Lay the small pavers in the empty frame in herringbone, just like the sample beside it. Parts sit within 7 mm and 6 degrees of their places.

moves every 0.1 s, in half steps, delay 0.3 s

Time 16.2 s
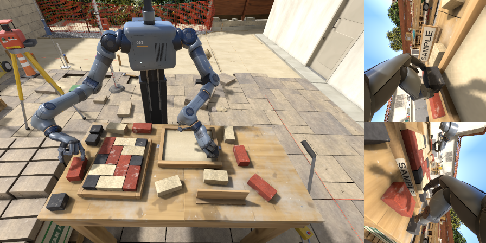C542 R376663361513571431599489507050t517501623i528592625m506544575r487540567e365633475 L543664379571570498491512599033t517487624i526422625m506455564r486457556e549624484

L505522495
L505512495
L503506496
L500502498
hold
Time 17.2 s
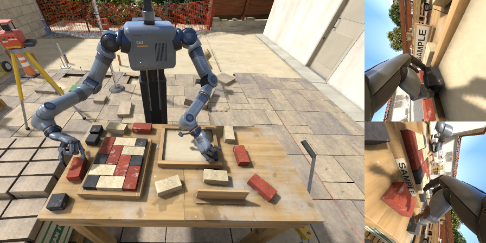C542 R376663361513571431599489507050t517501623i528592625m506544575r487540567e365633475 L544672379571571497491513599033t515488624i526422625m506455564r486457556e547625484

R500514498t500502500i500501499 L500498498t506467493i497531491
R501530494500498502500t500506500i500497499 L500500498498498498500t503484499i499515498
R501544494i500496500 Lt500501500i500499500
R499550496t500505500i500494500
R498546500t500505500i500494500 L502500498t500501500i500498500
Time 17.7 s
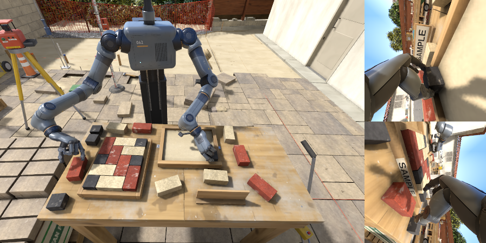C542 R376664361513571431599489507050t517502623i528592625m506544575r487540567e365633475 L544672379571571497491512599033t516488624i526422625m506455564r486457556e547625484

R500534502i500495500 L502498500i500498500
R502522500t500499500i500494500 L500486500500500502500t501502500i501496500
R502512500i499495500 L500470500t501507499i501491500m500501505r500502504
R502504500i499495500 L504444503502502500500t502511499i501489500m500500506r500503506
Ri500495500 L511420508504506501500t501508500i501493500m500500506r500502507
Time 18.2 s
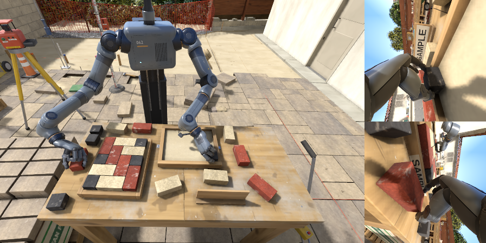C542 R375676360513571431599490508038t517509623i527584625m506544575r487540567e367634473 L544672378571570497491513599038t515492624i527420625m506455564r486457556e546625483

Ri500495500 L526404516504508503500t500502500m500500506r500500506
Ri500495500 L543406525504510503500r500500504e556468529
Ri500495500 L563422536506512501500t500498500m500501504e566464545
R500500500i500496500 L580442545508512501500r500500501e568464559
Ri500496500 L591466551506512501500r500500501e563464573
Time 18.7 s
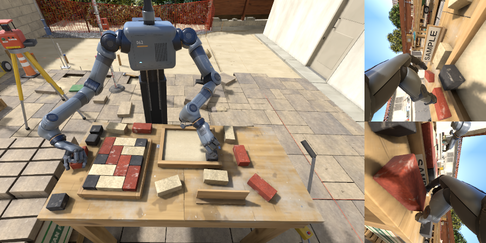C542 R376677360513571431599489508036t517507623i526576625m506544575r487540567e368634473 L547656380570571496494511599053t517501623i528409625m506455571r487460564e553622486

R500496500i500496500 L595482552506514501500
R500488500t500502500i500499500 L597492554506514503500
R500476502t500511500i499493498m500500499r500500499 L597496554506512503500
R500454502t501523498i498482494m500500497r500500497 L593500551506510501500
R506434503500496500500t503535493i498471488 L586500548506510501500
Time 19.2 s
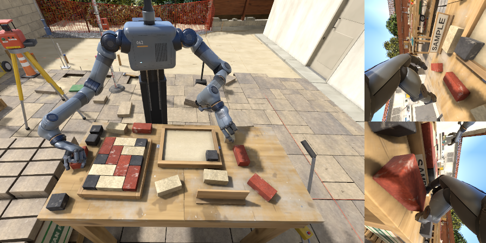C542 R376677360513571431599489508033t517507623i526570625m506544575r487540567e368634472 L568642391568573491506506600050t517499623i528409625m506456575r487460566e570612503

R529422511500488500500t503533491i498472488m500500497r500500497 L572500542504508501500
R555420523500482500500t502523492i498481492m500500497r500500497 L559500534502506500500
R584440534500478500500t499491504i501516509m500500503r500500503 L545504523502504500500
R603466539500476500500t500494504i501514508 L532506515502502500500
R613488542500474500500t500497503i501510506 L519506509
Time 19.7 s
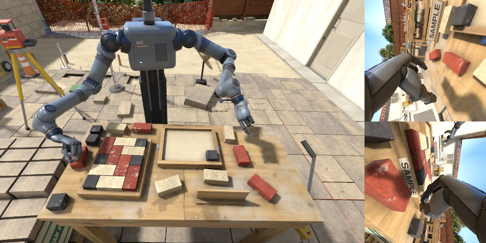C542 R379663361516571431599490512000t518536620i524545616m506544572r487540564e365633474 L592642404566574488517501599050t517499623i528409625m506456575r487460567e579599522

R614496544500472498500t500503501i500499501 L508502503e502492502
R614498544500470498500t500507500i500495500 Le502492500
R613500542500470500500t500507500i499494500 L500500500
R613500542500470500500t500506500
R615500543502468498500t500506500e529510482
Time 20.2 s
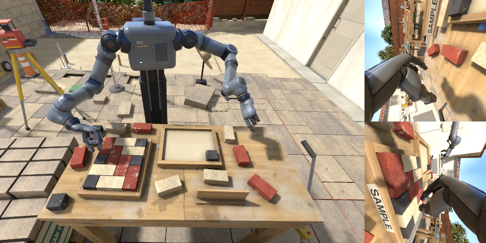C542 R406655372530571437594490533002t517532624i524556625m506544575r487540566e367635477 L599643408566574487519500598050t517499623i528409625m506456575r487460567e580594526

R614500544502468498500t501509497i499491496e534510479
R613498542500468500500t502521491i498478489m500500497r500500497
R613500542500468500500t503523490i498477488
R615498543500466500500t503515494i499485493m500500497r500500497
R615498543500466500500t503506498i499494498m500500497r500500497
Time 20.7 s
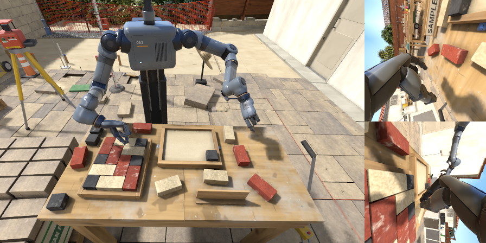C542 R438655384547572448580489558000t516540624i524551625m506544575r487540567e374638474 L599643408566574487519500598050t517499623i528409625m506456575r487460567e580594526

R615500543500468500500t503500500i500499500m500500497r500500497
R615500543500468498500t502500499i500499499m500500497r500500497e559498463
R614498545500468500500t501500499i500499499m500500497r500501498e567496462
R614498545500470500500t501502499m500500499r500501500
R615500543500472500500i500501500m500500501r500500501
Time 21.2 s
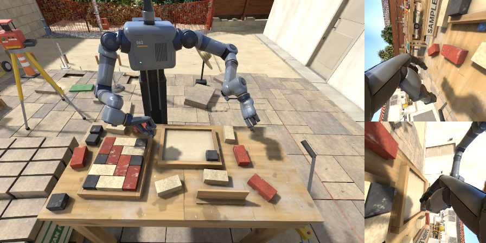C542 R469655396560572465559490580000t515541623i524549625m506544570r487540562e384638464 L599643408566574487518500598050t517499623i528409625m506456575r487460567e580594526

R615500543500472500500m500500502r500500502e563472449
R615498543500472500500e555458436
R613502542500472500500e552444427
R611510542500474500500e560432429
R601520538500478500500e568434444
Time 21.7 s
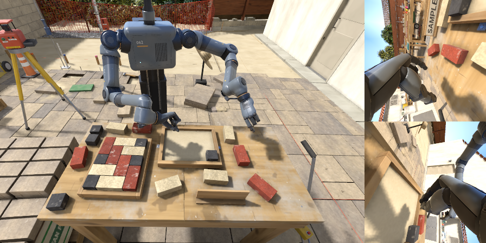C542 R501655408568572483534490593000t514538623i523547624m506544569r487541561e402634453 L599643408566574487518500598050t517499623i528409625m506456575r487460567e580594526

R586528532500482498500t501503499i500502500e579450474
R565530525500488498500e573472497
R546526517500492500500
R523518508500496500500
R510508504
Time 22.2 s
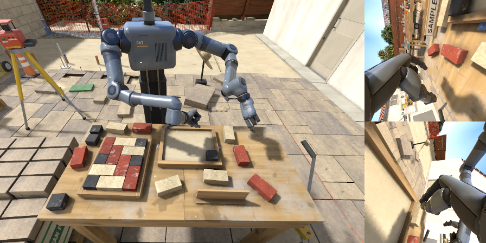C542 R529659419569572499512490599000t514538623i523547624m506544569r487541562e420619438 L599643408566574487518500598050t517499623i528409625m506456575r487460567e580594526

hold
hold
hold
R500500500500498500500
hold
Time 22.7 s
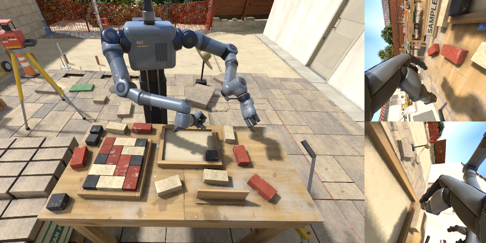C542 R536663421569572502508489599000t514538623i523547624m506544569r487541562e429616439 L599643408566574487519500598050t517499623i528409625m506456575r487460567e580594526

hold
hold
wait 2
Ri500503501
hold
Ri500502500r500500499
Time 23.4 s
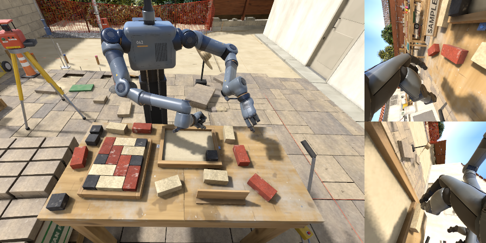C542 R536663421569572502508489599000t514538623i524548624m506544569r487541562e429616439 L599643408566574487519500598050t517499623i528409625m506456575r487460567e580594526

hold
R486500498500502500500t501495500i501509502r500500501
R467500493500504500500t500477502i503531505m500500503r500499503
R434500481500510500500t499464500i504540503m500500505r500499505
R405500473500518500500t501467499i504537499m500500505
R385500470500522500500t501480499i502522497
R377498470500524498500t502493500i501510497r500500501
R377500470500526498500i500503498e376518527
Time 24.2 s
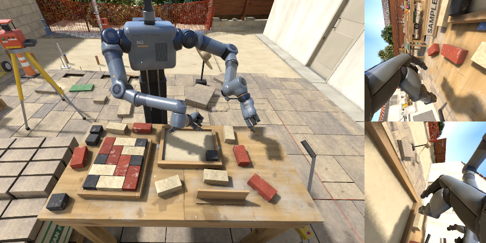C542 R529663419569572500511490599023t514519625i526573629m506544572r487540564e421619439 L600643408566574487518500598050t517499623i528409625m506456575r487460567e580594526

R379502469502528500500i500499499
R379500469502528500500
R379500469500528500500
R379500469500530500500
R379502469500532500500t501501500i500499500
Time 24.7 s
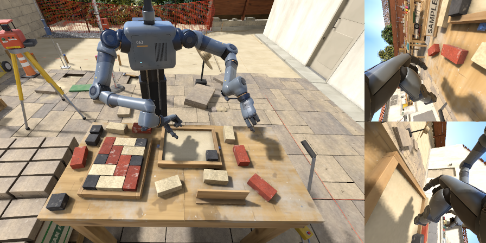C542 R497663411567572483535489593052t516500624i528593625m506544575r487540567e387626446 L599643408566574487519500598050t517499623i528409625m506456575r487460567e580594526

R379502469500532500500
R381500469500532500500
R382500467500532500500
R380502467500532500500
R379502469500532500500
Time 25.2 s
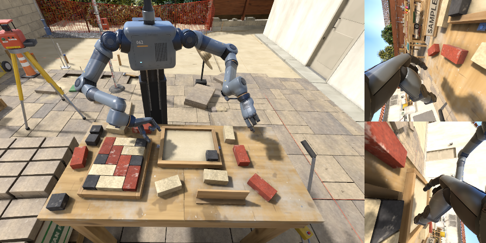C542 R464663402560572465560489580051t517501624i528591625m506544575r487540567e362624461 L599643408566574487519500598050t517499623i528409625m506456575r487460567e580594526

R379500469500532500500
R380500467500532500500
R380502467502532502500e469474542
R382502467502530502500e474476536
R382500467500530500500e481482533
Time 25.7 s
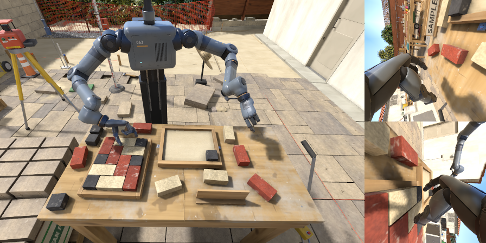C542 R431663393547572448581489558050t517501624i528591625m506544575r487540567e348618477 L599643408566574487519500598050t517499623i528409625m506456575r487460567e580594526

R381500469500528500500
R382500467500526500500
R390502468500524500500
R401504472500520500500
R422508480500516502500e496494499 L500500500
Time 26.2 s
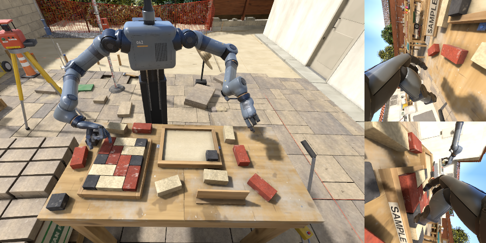C542 R398663384530572438594489533050t517501624i528591625m506544575r487540567e341613487 L599643408566574487519500598050t517499623i528409625m506456575r487460567e580594526

R446510485500512502500
R467510491
R485506496
R494504497500502500500
hold
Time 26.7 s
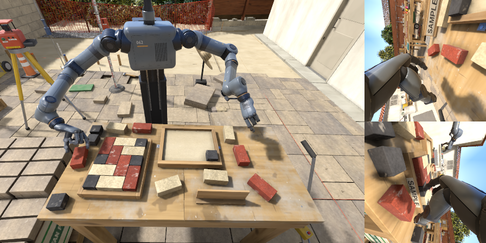C542 R373664377519572434598489517050t517501624i528591625m506544575r487540567e341612488 L599643408566574487519500598050t517499623i528409625m506456575r487460567e580594526

hold
hold
R502512500t500503500i500496500
R502526500t500504500i500495500
R502536498i500495500
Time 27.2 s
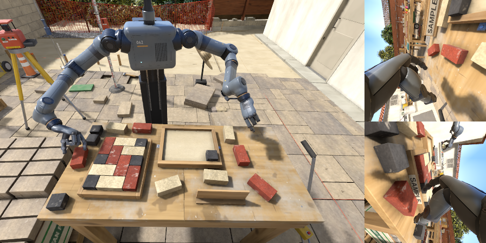C542 R371665376518572433598490516050t517501624i528591625m506544575r487540567e341613487 L599643408566574487519500598050t517499623i528409625m506456575r487460567e580594526

R500542498t500504500i500495500
R500540500500502500500i500495500
R500530500t500503500i500495500
R500518500t500503500i500495500
R500512502i500500499
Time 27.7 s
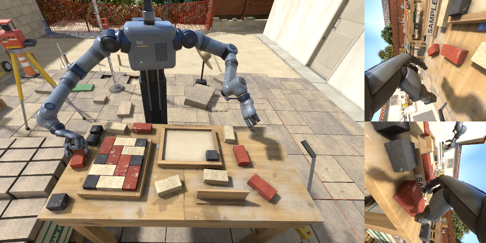C542 R371674376518572434598489516042t517505624i527584625m506544575r487540567e344616486 L599643408566574487519500598050t517499623i528409625m506456575r487460567e580594526

Rt500502500i500501500
Rt500502500i500501500
Rt500503500
Rt500503500
Rt500503500
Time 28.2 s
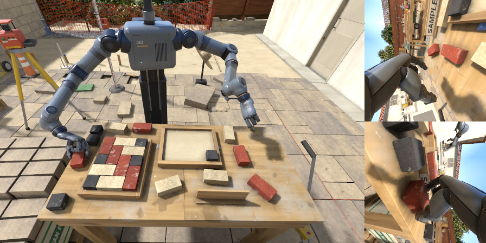C542 R371678376518572433598490515038t517509624i527583625m506544575r487540567e345618486 L599643408566574487519500598050t517499623i528409625m506456575r487460567e580594526

Rt500503500
Rt500499500i500499500
R500498500t500512499i499486499m500500498r500500499
R500488500t501525496i498473495m500500497r500500497
R502476500500498500500t502535492i497466491m500500497
R506452501500496500500m500500497r500500497e481476503
R515432504500492500500t504537490i497465489m500500497r500500497
R543418513498486500500t506536490m500500497r500500497
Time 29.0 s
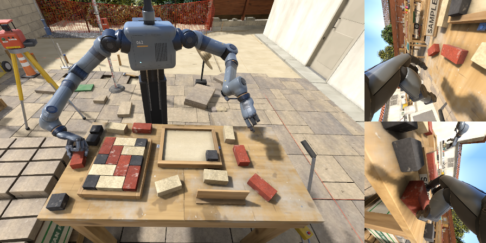C542 R371677376518573434598490515032t516513624i526579625m506544573r487540565e345618486 L599643408566574487519500598050t517499623i528409625m506456575r487460567e580594526

R569422523498482500500m500500497r500500497
R595442529500478500500e490482500
R609464529500476500500m500500497r500501497e496490489
R615482530500476498500e503500482
R614492532500474498500m500500497e508508477
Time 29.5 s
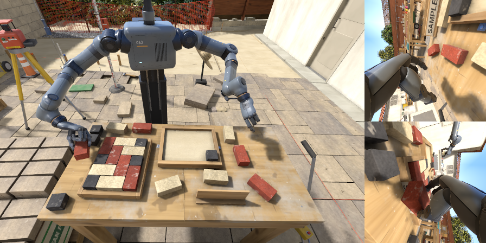C542 R382659379525572436596490526031t515514623i526579625m506544568r487540560e340612487 L599643408566574487519500598050t517499623i528409625m506456575r487460567e580594526

R616494533500472500500r500501499e513512468
R616496535500472500500e518514462
R616496533500472500500t507536491m500501499r500501499e523516457
R616496533500472500500e528518452
R616496533500470498500e535522447
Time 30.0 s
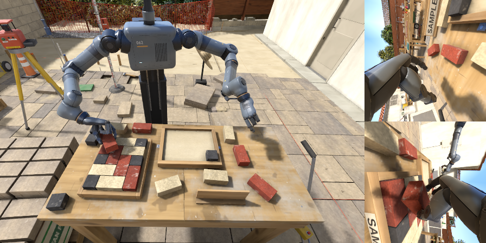C542 R414656388540573444587490548031t515514623i527579625m506544564r487542557e341612482 L599643408566574487518500598050t517499623i528409625m506456575r487460567e580594526

R614496532500470498500e541522444
R614496532500470500500
R616494533500470500500
R616496533500470500500
R616496533500470500500
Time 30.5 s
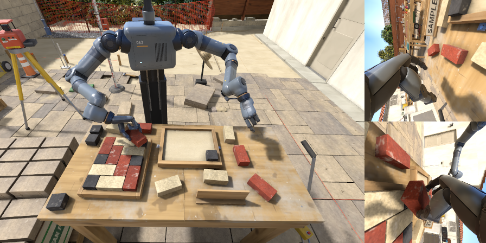C542 R446657397554573457571489570032t517514624i526579625m506545564r487542557e350617469 L599643408566574488518500598050t517499623i528409625m506456575r487460567e580594526

R614496532500472500500
R614496532500472500500
R616496533500472500500
R616494533500472500500
R616494533500474498500
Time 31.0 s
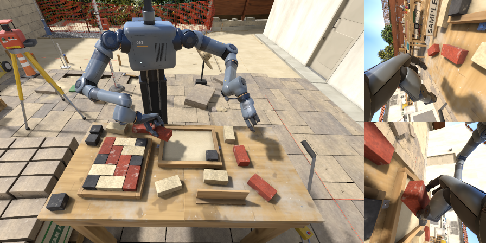C542 R478657405563573473549490587032t517514624i526579625m506545564r487542557e368623452 L599643408566574488518500598050t517499623i528409625m506456575r487460567e580594526

R614496532500474498500
R614502532500476500500
R612506532498478500500
R603516528498480500500
R587524524500484500500
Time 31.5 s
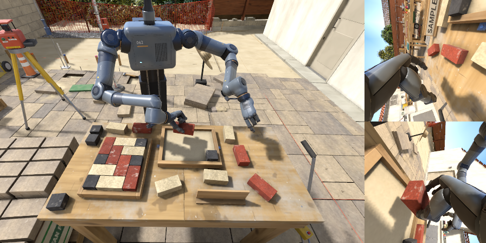C542 R510657414568573491525489596032t517514624i526579625m506545564r487542557e396623440 L599643408566574488518500598050t517499623i528409625m506456575r487460567e580594526

R564528518500488500500
R543524513500492500500
R521514505
R508504503
R500500500498500500500
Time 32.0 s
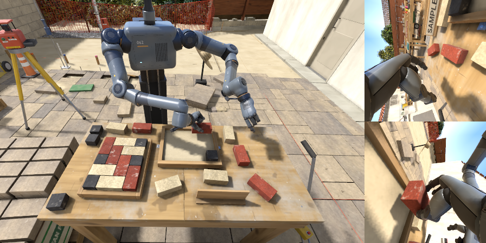C542 R534663421568573502509489599032t517514624i526579625m506545564r487542557e425617438 L600643408566574488518500598050t517499623i528409625m506456575r487460567e580594526

hold
hold
hold
R496504499502502500500
R496512499502504500500
